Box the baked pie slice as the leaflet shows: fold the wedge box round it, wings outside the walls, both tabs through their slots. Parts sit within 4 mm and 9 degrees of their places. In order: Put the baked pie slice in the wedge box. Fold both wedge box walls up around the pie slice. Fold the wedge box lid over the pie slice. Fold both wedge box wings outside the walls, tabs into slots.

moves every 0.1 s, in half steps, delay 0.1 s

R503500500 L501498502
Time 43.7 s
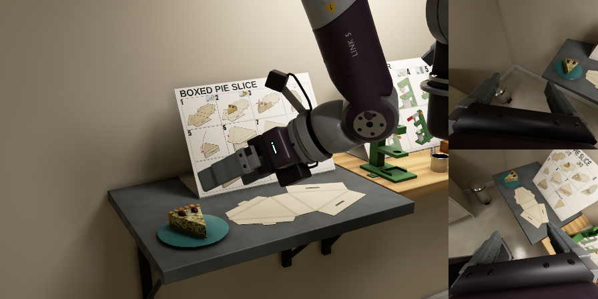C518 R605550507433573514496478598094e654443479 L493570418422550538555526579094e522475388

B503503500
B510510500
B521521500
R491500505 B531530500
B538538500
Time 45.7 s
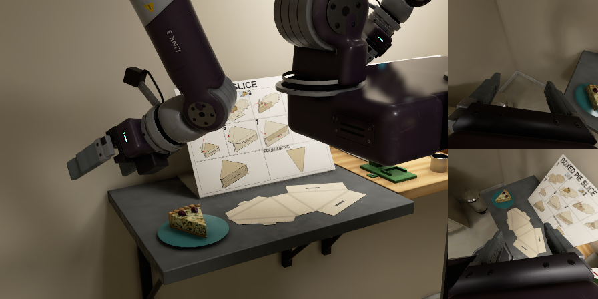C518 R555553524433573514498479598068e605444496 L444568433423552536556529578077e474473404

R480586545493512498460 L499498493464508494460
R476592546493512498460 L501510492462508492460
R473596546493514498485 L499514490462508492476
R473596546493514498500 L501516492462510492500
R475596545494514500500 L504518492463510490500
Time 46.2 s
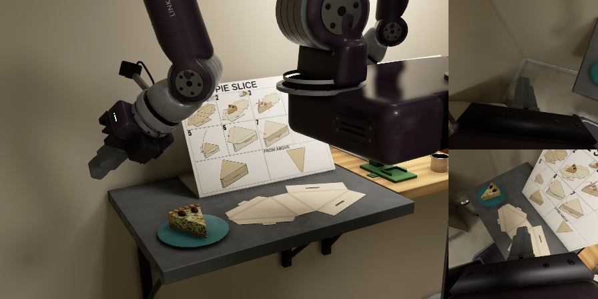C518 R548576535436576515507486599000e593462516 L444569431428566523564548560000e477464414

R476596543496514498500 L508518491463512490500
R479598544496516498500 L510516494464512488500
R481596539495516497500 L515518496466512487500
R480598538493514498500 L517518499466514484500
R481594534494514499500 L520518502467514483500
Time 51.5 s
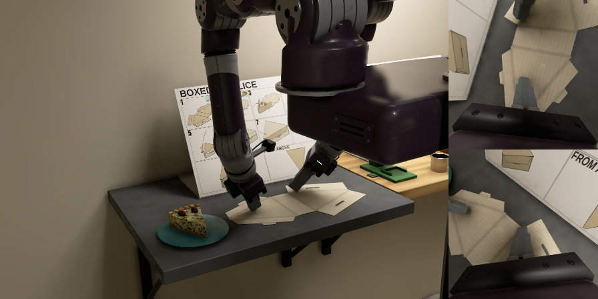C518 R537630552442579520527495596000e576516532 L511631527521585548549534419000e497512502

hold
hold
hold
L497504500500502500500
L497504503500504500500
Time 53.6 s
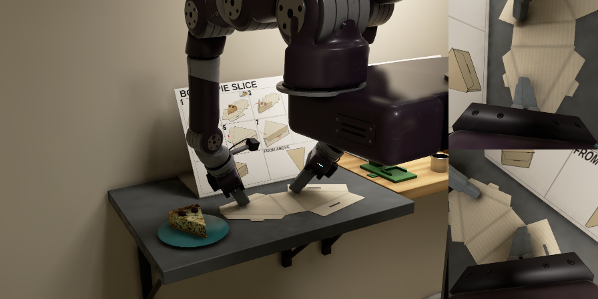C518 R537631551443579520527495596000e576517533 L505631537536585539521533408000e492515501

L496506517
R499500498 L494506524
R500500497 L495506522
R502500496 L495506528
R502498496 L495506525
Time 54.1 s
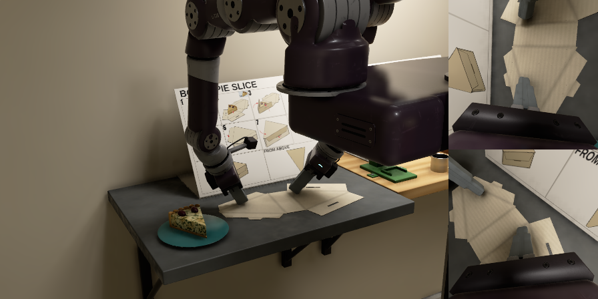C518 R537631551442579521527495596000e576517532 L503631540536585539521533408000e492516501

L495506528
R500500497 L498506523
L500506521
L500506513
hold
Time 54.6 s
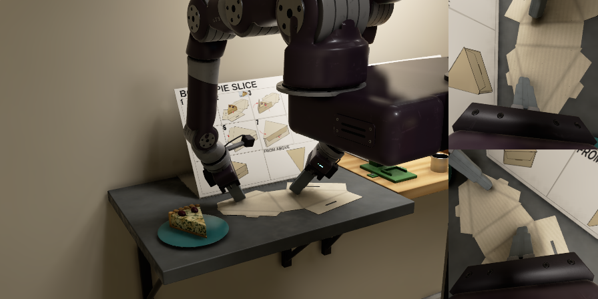C518 R537631550442579521527495596000e576517532 L502631544536585539520533408000e493517502

L502506506
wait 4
R501500502
hold
hold
R501502502 L503504503
R501504502 L503502503
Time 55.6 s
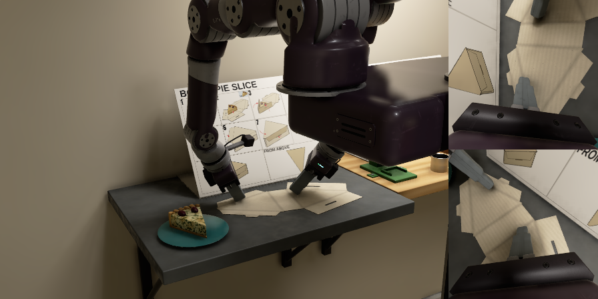C518 R537631550442579521527495596000e576517532 L502631545536585539520533408000e493517502

R502506499
R502506493
R503506487
R502506480 L501502502
R504506473
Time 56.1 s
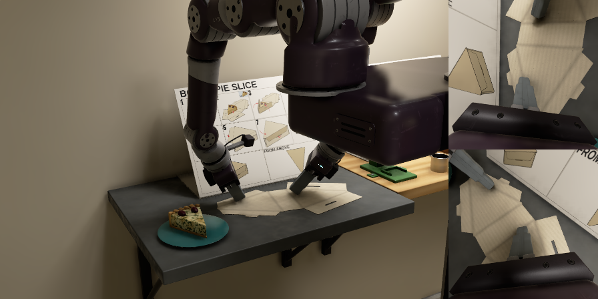C518 R537631549442579521527494596000e575517531 L502631545536585539520533408000e493517502

R505506472
R505506475
R504506476 L500502500
hold
hold
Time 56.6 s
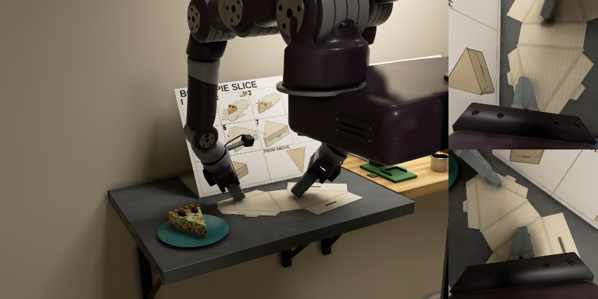C518 R537631545442579522527494596000e575517530 L502631545536585539520534408000e493517502

hold
R504496492 L500492500
R506484492497500500500 L500480500
R520470499496498501500 L502464499
R544464505493496501500 L505454493500500500540
R568464513490494503500 L507440489500500500540
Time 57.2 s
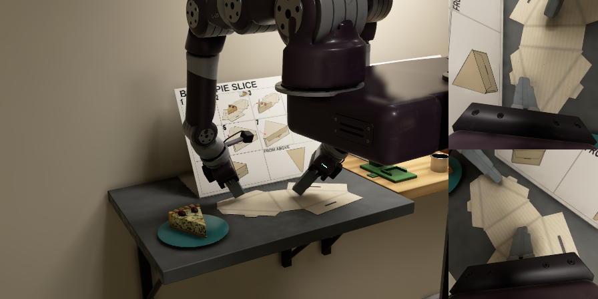C518 R539628544442579520527495596000e576513530 L502628545536585539520534408000e493513502

R585468517488494505500 L511432485500500500540
R595472520487494503500 L511428483500500500538
R595474520488494502500 L513434481
R589476516488494502500 L510444481
R580480514488494502500 L510456481
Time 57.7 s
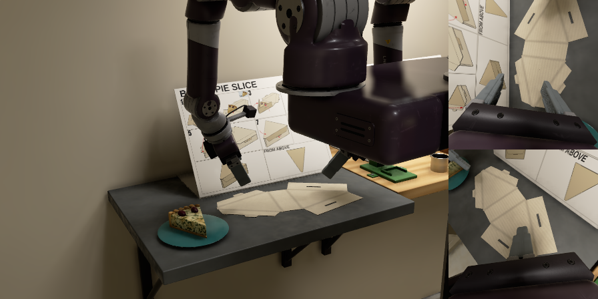C518 R562619550439579508521506597000e601504543 L504610541535585540521534408078e494494499

R563486513491496502500 L505474488
R546490508
R525494505497498500500
R508498501
R500500497
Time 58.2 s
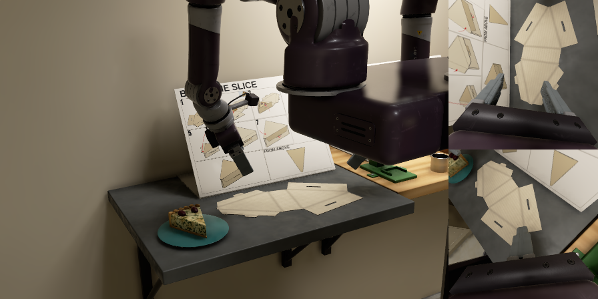C518 R574616552438578502519512597000e612502545 L505606540535585539521534408078e494490499

hold
hold
hold
R499498496
hold
L500498497
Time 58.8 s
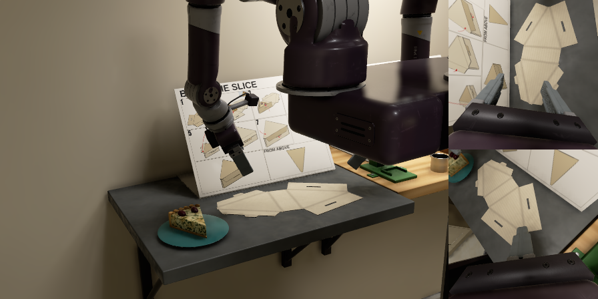C518 R574617552438578502518512597000e612502546 L505606540535585539521534408078e494491499

R500498497
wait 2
L499500498501502502500
L492500499502502506500
L480502504505504512500
L464504507505506519500
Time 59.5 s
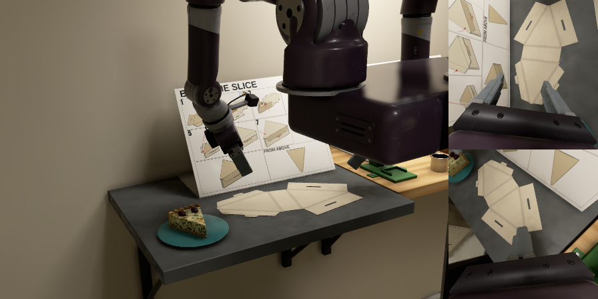C518 R574617552438578502518512597000e612502545 L504606540534585540519535408078e494490499

L447506508507508528500
L431506508507510536500
L422506503502514543500
L412504498499518548500
L405502486493522550500
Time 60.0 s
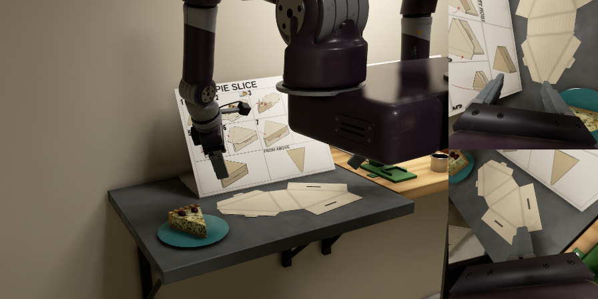C518 R574617552438578502518512597000e612502545 L490608542515590541501542409078e493490498

L404500473484524550500
L408498459474526547500
L422496448467526541500
L436494439462530532500e493496498
L452494433457532520500
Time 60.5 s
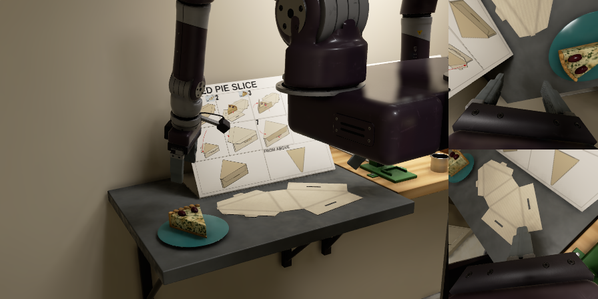C518 R574616552438578502518512597000e612502545 L467608534485595526466520408078e491490495

L472494429455532509500
L489494428456534498500
L507492434461534488500
L522490442466534479500
L533488452473532473500
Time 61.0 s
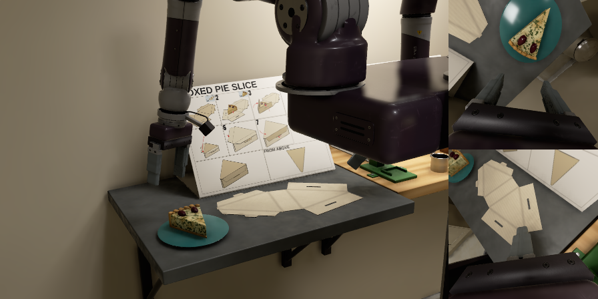C518 R574617552438578502518512597000e612502545 L460607518484599496439487422078e488488494

L537486464478530471500
L537488472484528469500
L536488480491524471500
L531488487495518475500
L524490491497512481500
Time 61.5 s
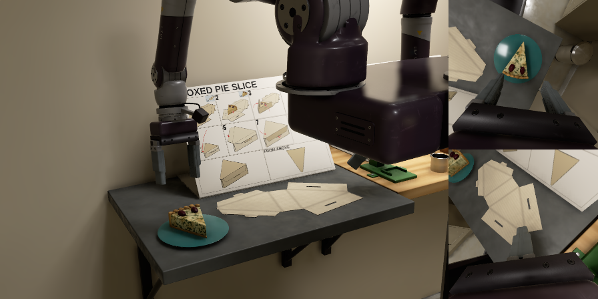C518 R574617552438578502518512597000e612502545 L470604509507598481417495444078e486487493

L515494493498508488500
hold
hold
L502498499
hold
hold
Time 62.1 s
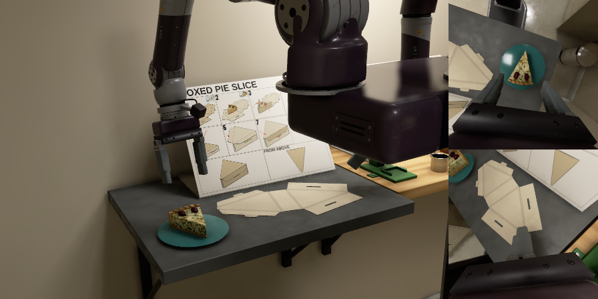C518 R574617552438578502518512597000e612502545 L472603508512597479414500448078e486487492

L503514495
L507536489
L510552487500498500500
L510556487
L508556485
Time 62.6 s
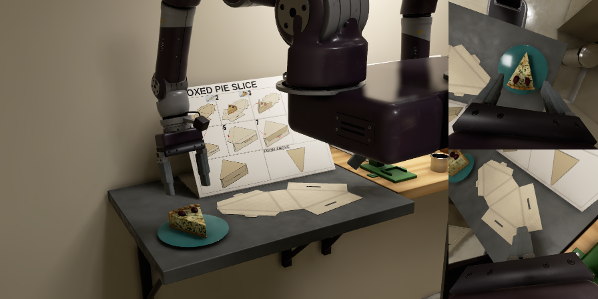C518 R574616552438578502518512597000e612502545 L474611507513597479415500448078e485492494

L508556485502498499500
L508556485
L508556485
L508548488
L506536492
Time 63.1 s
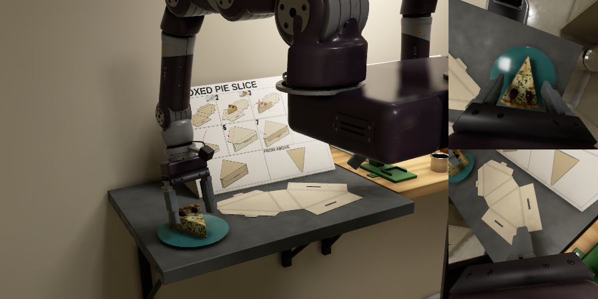C518 R574616552438578502518512597000e612502545 L476626503514597479415501447078e483504495

L503520495
hold
hold
hold
L502498499501500502496
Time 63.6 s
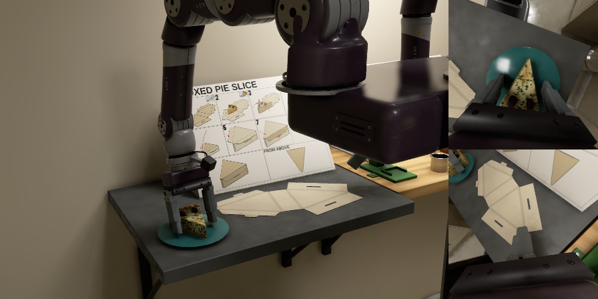C518 R574616552438578502518512598000e612502545 L476630503513597479415500447078e483509495

hold
L500498497500500500496
hold
L500500497500500500496
hold
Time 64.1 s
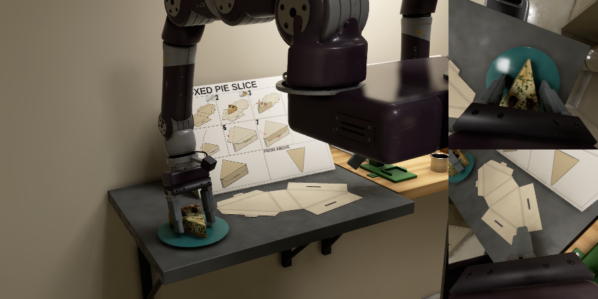C518 R574617552438578502518512597000e612502545 L476630503513597480415500447066e483509495

L502498499500500500496
hold
L502498499500500500496
hold
L500498497500500500496
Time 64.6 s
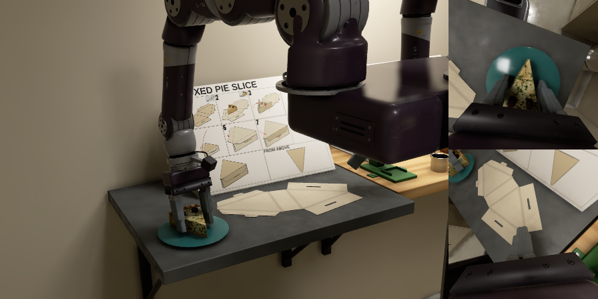C518 R574616552438578502518512597000e612502545 L476630503513597480415500447059e483509495

hold
hold
L502498499500500500496
hold
L500498497500500500496
L500494497
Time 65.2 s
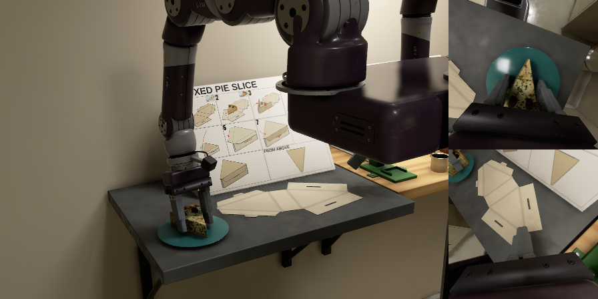C518 R574616552438578502518512597000e612502545 L476630503513597479415500447056e483509495

L500490497
L500484500500500500496
L500480500
L502476499
L500474497500500500496
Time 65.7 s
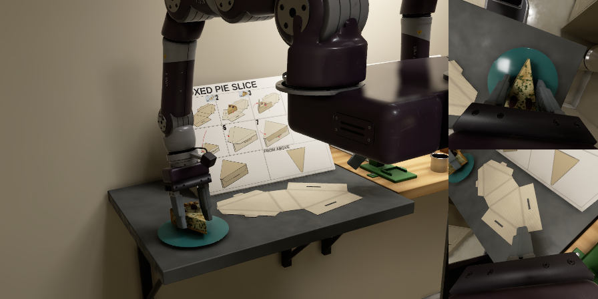C518 R574617552438578502518512597000e612502545 L476627503513597479415500447054e483506495

L500476497500500500496
L500486497
L500492500500500500496
hold
L500498497500500500496
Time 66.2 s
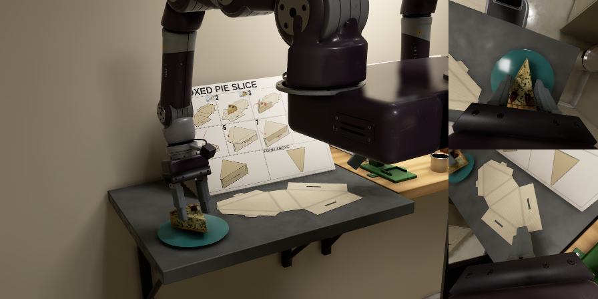C518 R574617552438578502518512597000e612502545 L476623502513597479415500447048e484502495

hold
L500498497501500502496
hold
hold
L504488502500492500496
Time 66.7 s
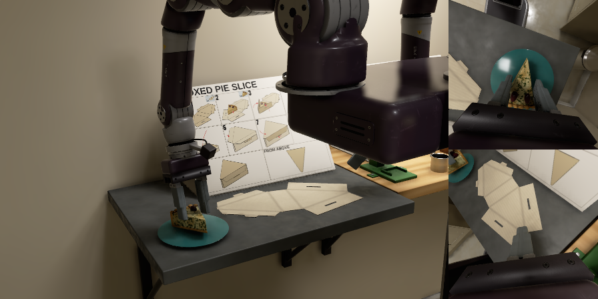C518 R574616552438578502518512597000e612502545 L476623502513597480415500447045e484502495

L511480507501482502500
L539480522503474503500
L570486538503468503496
L588490549504464502500
L591494549503462500500
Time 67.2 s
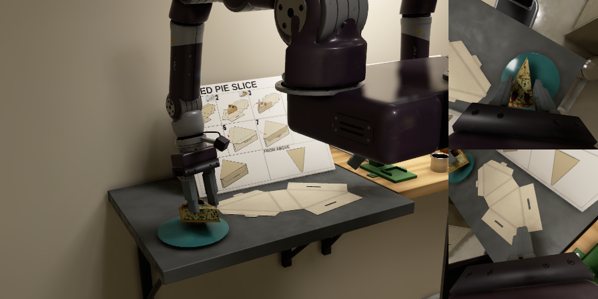C518 R574616552438579502518512598000e612502545 L484620507514598483426499433044e489498498

L591498549503462500500
L591498549503462500500
L588498549504464499496
L589500551504464499500
L591500549503462497500
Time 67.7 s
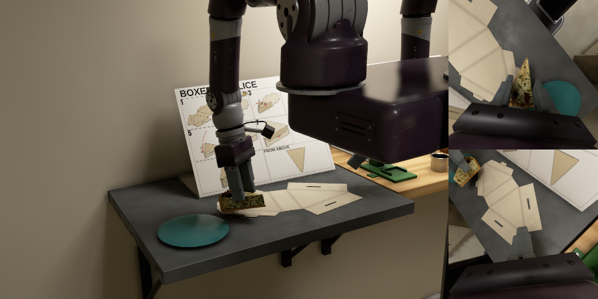C518 R574617552438578502518512597000e612502545 L507620520517598490452499412043e505497505

L591502549502462499500
L588504549502462499500
L589504551502462496500
L591506549502462496500
L588508549502464496500
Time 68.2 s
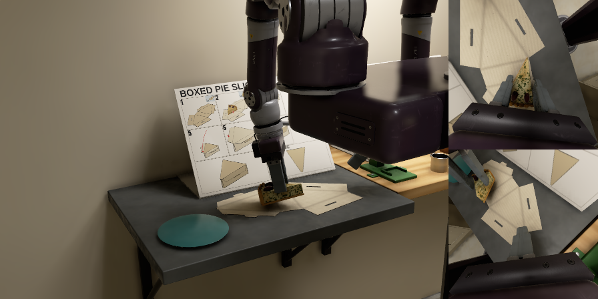C518 R574617552438578502518512597000e612502545 L530621533520598496484499401042e522500510

L585510546502466496500
L578512544502468496500
L562512534502474496500
L545510522502480496500
L523504512503488497500
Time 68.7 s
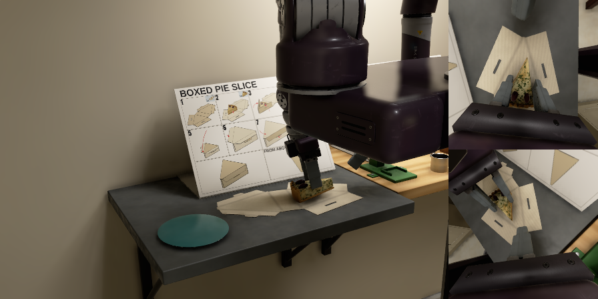C518 R574617552438578502518512597000e612502545 L551624545523597502513499401042e536507511

L507500505502496499500
L500498500500500500496
L499498498
hold
hold
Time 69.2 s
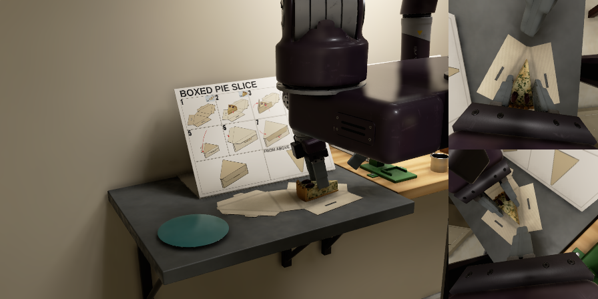C518 R574617552438578502518512597000e612502545 L554625547523597504518500402042e538508511

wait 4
L496498495
hold
hold
hold
L502496496
L503496497
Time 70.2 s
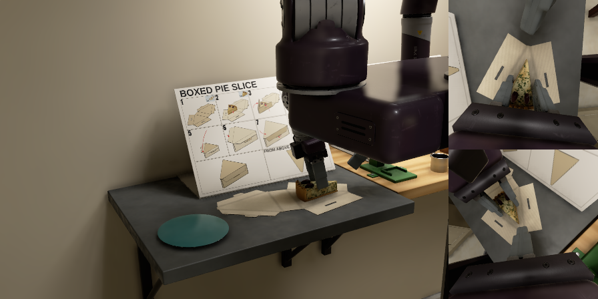C518 R574617552438578502518512597000e612502545 L554625547523597504518500402042e538508511

L506498498
L506498498
hold
L503498497
hold
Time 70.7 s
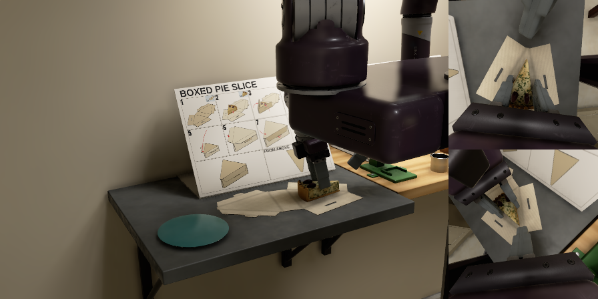C518 R574617552438578502518512597000e612502545 L555625547523597504518500402042e538508511

hold
hold
L500498497
L503500497
hold
L502500499
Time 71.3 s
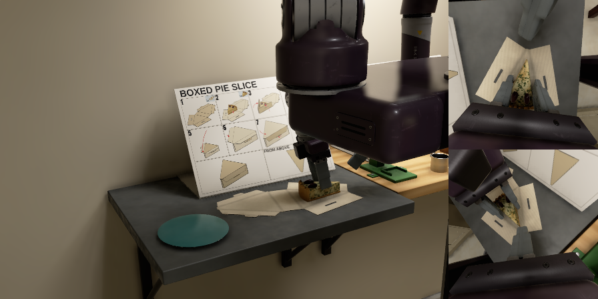C518 R574617552438578502518512597000e612502545 L556626547523597504518500402042e539508511

L500500497
L500500497502500499535
hold
hold
hold
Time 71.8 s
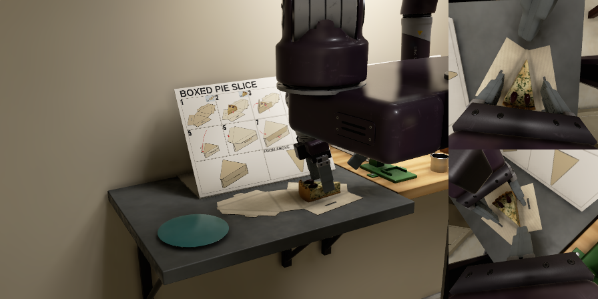C518 R574617552438578502518512597000e612502545 L556626547524597504518500402077e539509511

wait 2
L495470488
L496446477502498499460
L506450466504490492460
L515476456506482482460
L520492455508476478461
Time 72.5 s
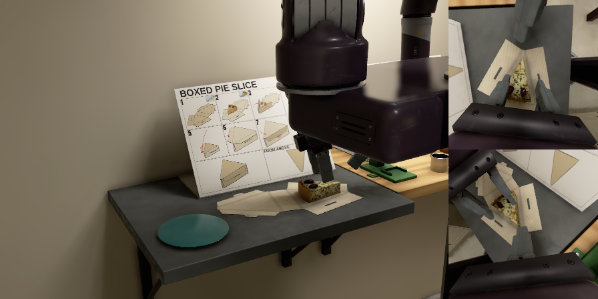C518 R574617552438578502518512597000e612502545 L556619543526596506520501402039e539500510

R496500501 L522500458508476478500e492498491
R480506514504500499500 L525506458506476476500e496508495
R462512529509500498500 L526510460505476475500
R445520543513502497500 L526514465507476474500
R434526555516502497500 L526516468507478474500
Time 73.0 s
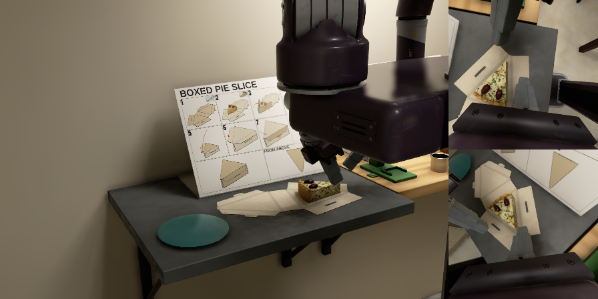C518 R571618555438579504518510598000e608504546 L562619533542589519541500409000e537500508

R433532556516502497500 L526526468505480475500
R437532553516502497500 L522532471503482479500
R455530540514502498500 L516536479503490487500
R469530526510502499500 L510538484500496494500
R486522512 L505530491
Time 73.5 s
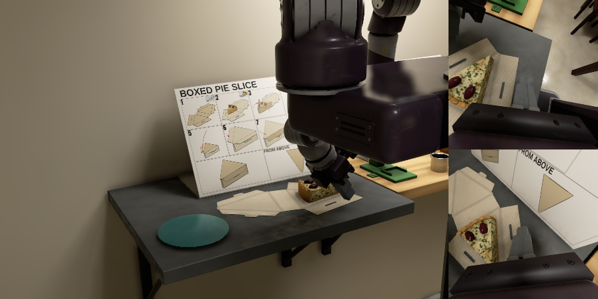C518 R555627568440579514519497598000e595514545 L568626527553579530555495417000e537512506

R495516504 L502520493
R500510500503500500500 L500510497
R500508497 L500508497
hold
hold
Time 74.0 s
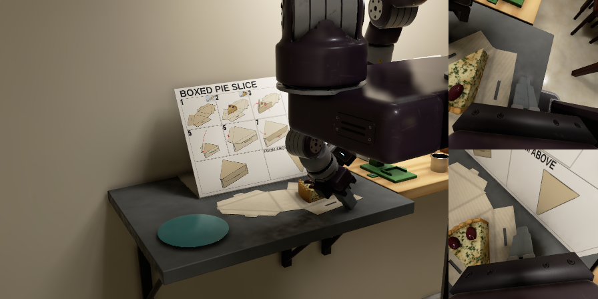C518 R553631570440578516520495598000e594519544 L569631526554579531555495417000e537517506

R499502493
R500504487
R502504483
R502504480
R500504479
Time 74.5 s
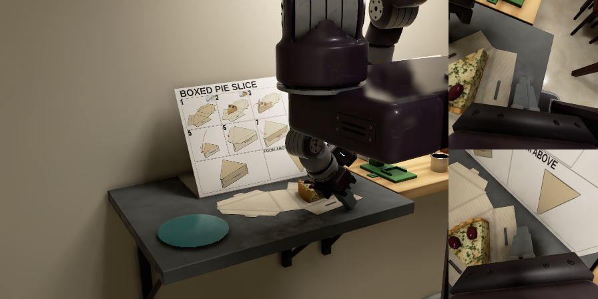C518 R553631569440578517520494598000e594519544 L569631526554579531555495417000e537517506

R499504480
R500504482
R499504483
hold
hold
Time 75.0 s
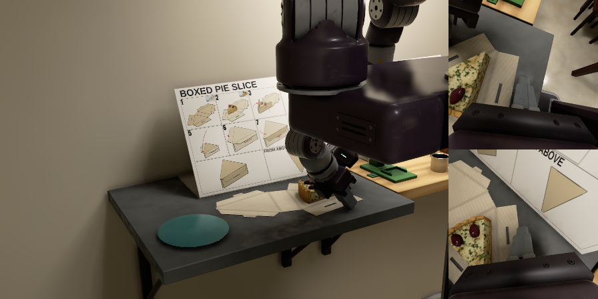C518 R553631567440578517520494598000e594518543 L569631526554579531555495417000e537517506

R499504490
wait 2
R498504491497502500500 L500504497500502500500
R498504491497504500500 L499502496500506500500
R497504487
R497504484
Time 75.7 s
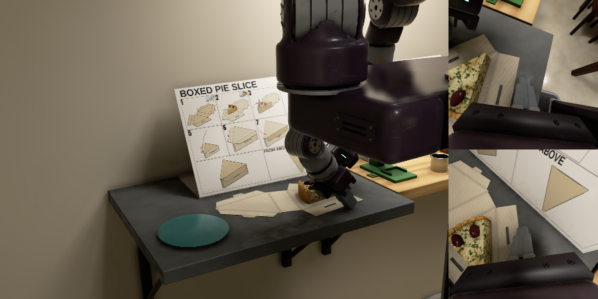C518 R553631566440578518522494597000e593518543 L569631526554578530554495416000e537517506

R496504480
R496504480
R497504481 L499502498
R497504484 L498502501
R497504484 L498500504
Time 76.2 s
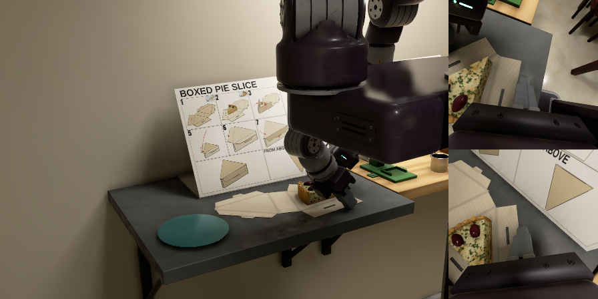C518 R553631564441578519522494597000e593518542 L569631526555578529553495415000e537517506

R498504486 L497500505
R500502487 L497498505
hold
R499498490 L497494505
R499494490 L498490507
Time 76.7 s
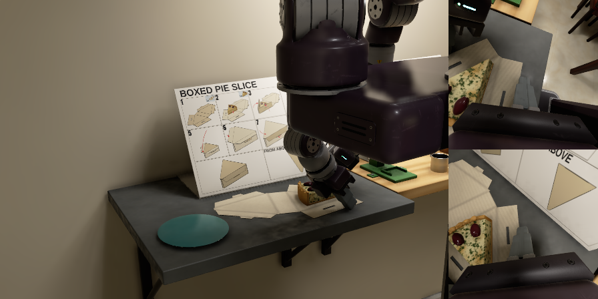C518 R553631564440578518522494597000e593518541 L569631526555579528553494415000e536517506

R501494489 L498490507
hold
hold
L499496506
R501500489
R499494490499502498500 L498492504503504500500
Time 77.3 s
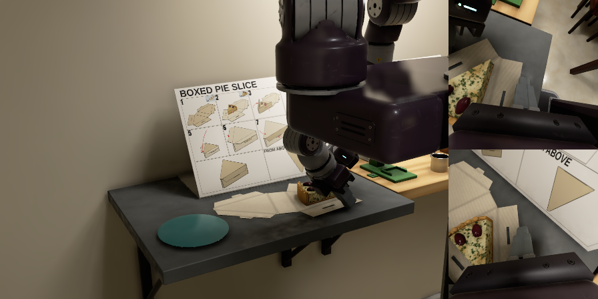C518 R553630564440578518522494597000e592517541 L568630526555579528553494415000e536516506

R499488490499506498500 L498486501503506500500
R499486490 L497484503
R499486490 L497486503
R499486490 L497484505
R499486490497500500500 L497484505503500500500
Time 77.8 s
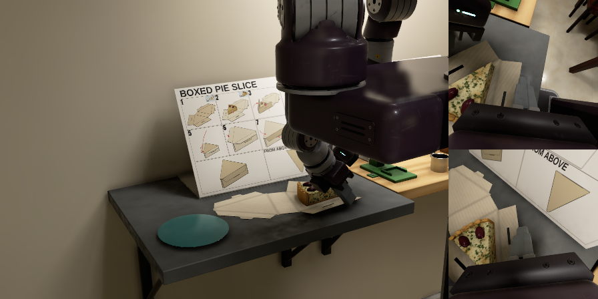C518 R553628563441578520525494597000e592514540 L568628526555579527550494414000e536513507

R501486489494500499500 L496484508505500503500
R500484487491500502500 L495484509508500504500
R497484484488500502500 L493482511509500505500
R497484481487498503500 L493482514511500507500
R498484478487498503500 L490484516514500507500
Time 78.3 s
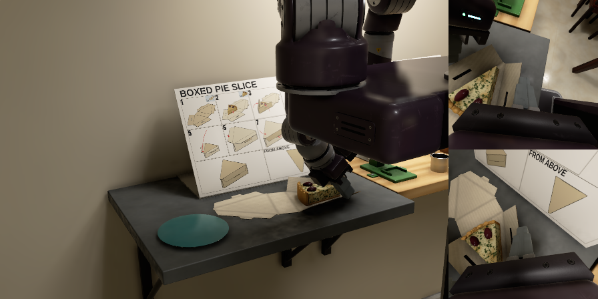C518 R552624561441579517525499597000e592510541 L567624527554579530550499414000e536510506

R496486477485500504500 L490484519514500507500
R495490473484500503500 L488488520514500507500
R494492471484500503500 L487492522515500508500
R494496468484500503500 L486494524515500508500
R491496471485500504500 L487496522514500507500
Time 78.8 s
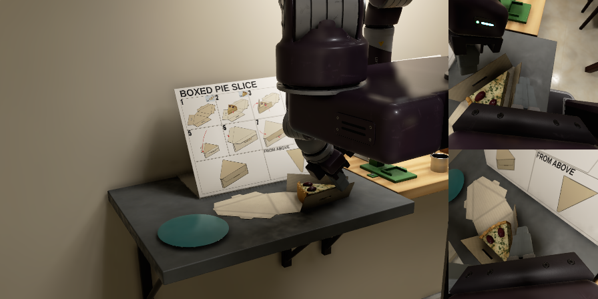C518 R551621556438578507525512596000e592507542 L565621532548578539550512414000e536507505

R493498472490500503500 L489498517509500505500
R496498480 L490498513
R500498500504498499500 L502498496496500498500
R505496519510498497500 L512496477489500493500
R510494534517500496500 L519494466484500490500
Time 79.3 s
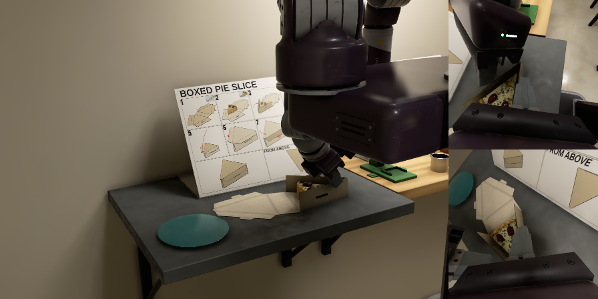C518 R550621552437578502524517596000e591507542 L563621535547578542549517415000e536507505

R514490532522498495500 L512492464484500490500
R527478517516492497500 L477486470494500502500
R546466496507484499540 L438480479507502515500
R565472475503478500540 L410482486514504523500
R575488458503474500540 L397488492516504526500
